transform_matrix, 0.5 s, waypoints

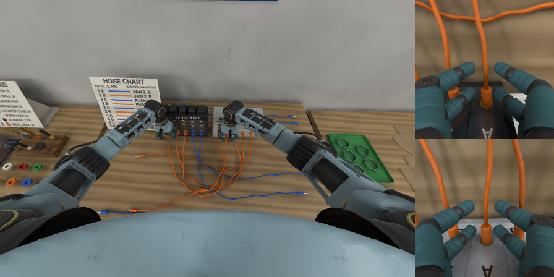R 517 -107 916, 2 -1 -100, 5 100 -1, 23, tips 19 -20 131, 19 20 131, -19 19 131, -19 -20 131. L 523 218 917, 1 -1 -100, 6 100 0, 22, tips 19 19 131, 19 -19 131, -19 -19 131, -19 20 131. Base. Head 0 60. Camera 122 1 1576, 50 0 -86, 0 -100 0
right matrix: -0.999 0.051 0.018 0.517 0.051 0.999 -0.007 -0.107 -0.019 -0.006 -1.000 0.916; gripper: 0.023; thumb: 0.019 -0.020 0.131; index: 0.019 0.020 0.131; middle: -0.019 0.019 0.131; ring: -0.019 -0.020 0.131
left matrix: -0.998 0.064 0.014 0.523 0.064 0.998 -0.005 0.218 -0.014 -0.004 -1.000 0.917; gripper: 0.022; thumb: 0.019 0.019 0.131; index: 0.019 -0.019 0.131; middle: -0.019 -0.019 0.131; ring: -0.019 0.020 0.131
base: 0.000 0.000 0.000
head: 0.002 1.039

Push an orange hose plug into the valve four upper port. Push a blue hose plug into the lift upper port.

right matrix: -0.989 0.146 0.014 0.489 0.146 0.989 -0.008 -0.108 -0.015 -0.006 -1.000 0.946; middle: -0.019 0.020 0.131; ring: -0.019 -0.019 0.131
left matrix: -0.999 -0.045 0.007 0.495 -0.046 0.999 -0.004 0.221 -0.006 -0.004 -1.000 0.947; index: 0.019 -0.020 0.131; ring: -0.019 0.019 0.132
